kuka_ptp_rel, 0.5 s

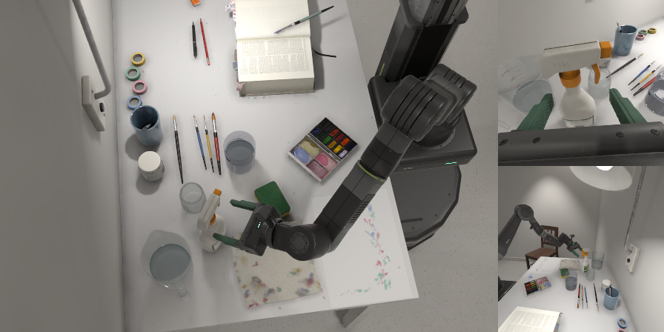R joints 48 49 80 -76 62 -59, 334 -609 164, -47 -75 -47, -84 54 0, 82. Torso joints 331. Camera 758 -598 1470, -39 4 -92, 13 99 -1

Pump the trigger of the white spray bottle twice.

PTP_REL {A1 4.30, A2 2.24, A3 -3.22, A4 -1.64, A5 -3.07, A6 -2.00}
